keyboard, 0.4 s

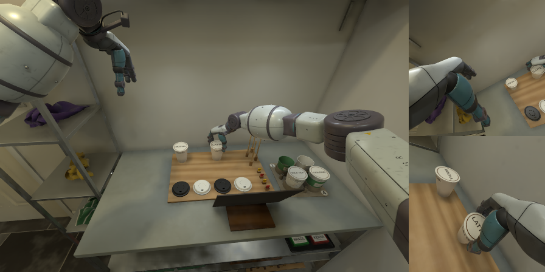R 81 629 775, 1 100 0, -65 0 76, 81, tips 21 7 153, 34 108 155, 9 108 155. L -277 184 574, 0 100 0, 12 0 -99, 119, tips 22 14 152, 30 -130 154, 6 -130 154. Base. Camera 746, 0 58 81, 100 0 0

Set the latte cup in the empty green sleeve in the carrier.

R> r2 x17 thumb 0 5 -1 index 0 -2 0 middle 0 -4 0
